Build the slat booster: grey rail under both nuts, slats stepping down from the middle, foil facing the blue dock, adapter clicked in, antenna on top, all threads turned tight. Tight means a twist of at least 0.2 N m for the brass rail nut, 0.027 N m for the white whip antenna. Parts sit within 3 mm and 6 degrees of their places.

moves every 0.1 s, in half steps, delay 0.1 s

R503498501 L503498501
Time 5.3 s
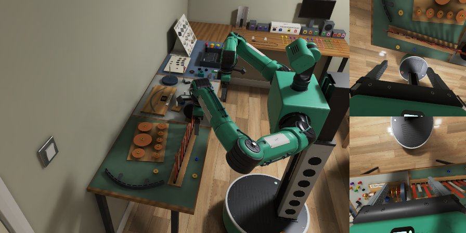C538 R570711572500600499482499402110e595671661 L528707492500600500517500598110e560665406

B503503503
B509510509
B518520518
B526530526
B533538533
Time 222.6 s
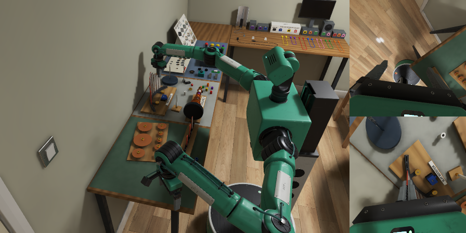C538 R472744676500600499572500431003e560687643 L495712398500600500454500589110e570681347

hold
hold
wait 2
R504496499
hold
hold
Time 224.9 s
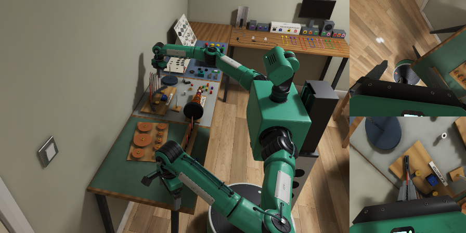C538 R473746676499600500572500431003e561689644 L496712398500600500454500589110e570681347

R503518501
R503516501
R502508499500496500500
R502502499500492500500
hold
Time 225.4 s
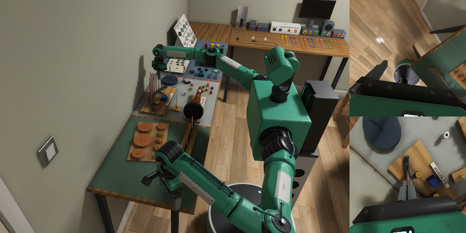C538 R473749676499600500573501432003e561690644 L496712398500600500454500589110e570681347

hold
R502502499500498500510
R502502499500498500506
hold
hold
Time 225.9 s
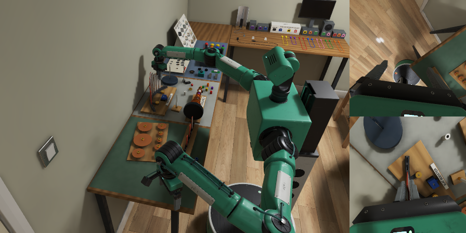C538 R473750676500600500575500434007e561690644 L495712398500600500454500589110e570681347

R504494499
R504486499
R502474499
R502462499
R505456497
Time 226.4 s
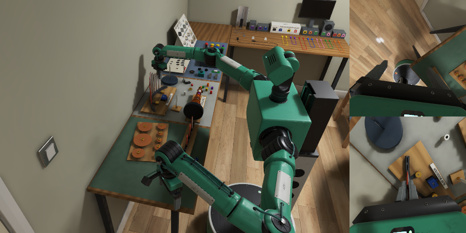C538 R473745676499600500575500434007e561688644 L496712398500600500454500589110e570681347

R516462487500488500500
R532472472500472500523e543480524
R558486450500452500500
R577494427498432501500
R577498410498424501500
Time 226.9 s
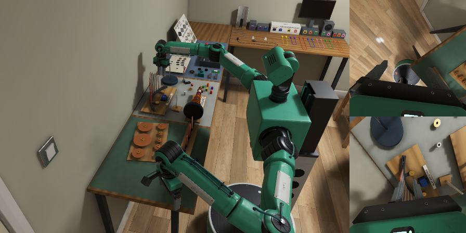C538 R481739668499600500590501456030e577684653 L495712398500600500454500589110e570681347

R571498400500420500500
R561500392499414498500
R554500390499408498500
R552498384499406498500e522500507
R553498381499406498500e515494504
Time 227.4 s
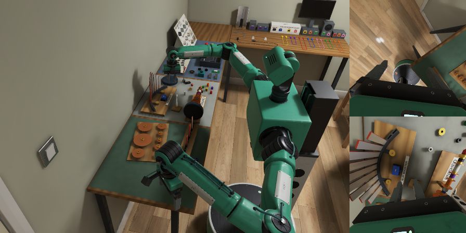C538 R499739637499600500591501542030e591686658 L495712398500600500453500589110e570681347

R552498379499408498500
R549500379499408498500
R549500379499408498500
R549498379497408499500
R551498377497408499500e467484486
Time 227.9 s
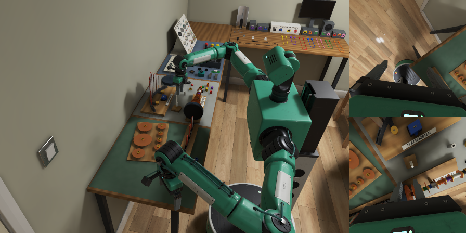C538 R512739604499600500528500596030e589685658 L495712398500600500454500589110e570681347

R551500377500408500500
R549500379500408500500
R546500378499408498500
R539506382499406498500
R531512388499404498500e417486452
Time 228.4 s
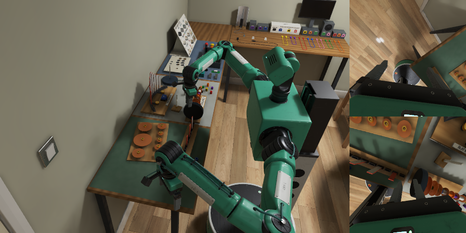C538 R524740572499600501445499583030e574682651 L496712398500600500454500589110e569681347

R516524394499408498500
R502532398500416500500
R490534420498434501500
R486530447497454499500
R492518477497476499500
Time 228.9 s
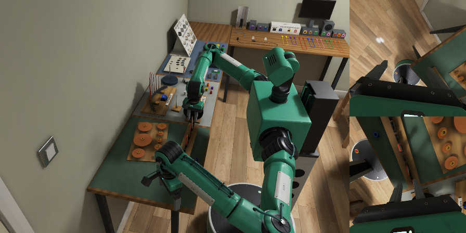C538 R524748548500600500404499529030e553682636 L495712398500600500454500589110e569681347

R498506494
hold
hold
R501498502
hold
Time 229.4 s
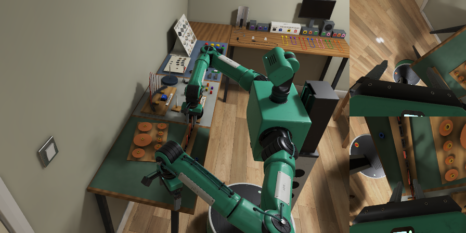C538 R524749547499600499403500526030e553683636 L496712398500600500454500589110e570681347

hold
R501498504
hold
hold
hold
R498516501
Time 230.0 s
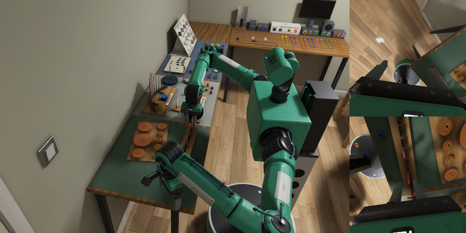C538 R523749548499600499403500526030e553683636 L496712398500600500454500589110e570681347

R497534502e493514497
R499542503e493516497
R501536502501500502470
R503522501
R503506501500500500500
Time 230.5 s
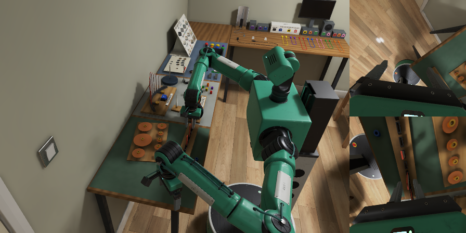C538 R523757548499600500403499526014e551687635 L496712398500600500454500589110e570681347

hold
R501496502
R501480502
R499462503500502500500
R486454507500514500500
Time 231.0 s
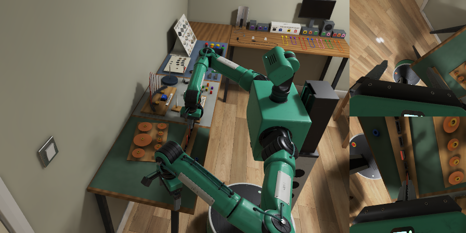C538 R523755548500600500403500526003e552685636 L495712398500600500454500589110e570681347

R468456517500532500500
R459452544500556500500
R459444573500578500500e544476533
R467438594501590502500e562472546
R473436604501592502500
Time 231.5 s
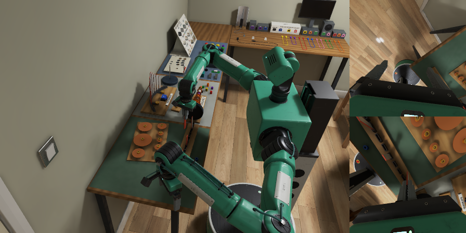C538 R513741559500600500427500568003e561679642 L495712398500600500454500589110e570681347

R477440609500592500500
R476446612500594500500
R474456613500594500500e557494532
R474464616501594502500e551496526
R475474618503594501500e543502522
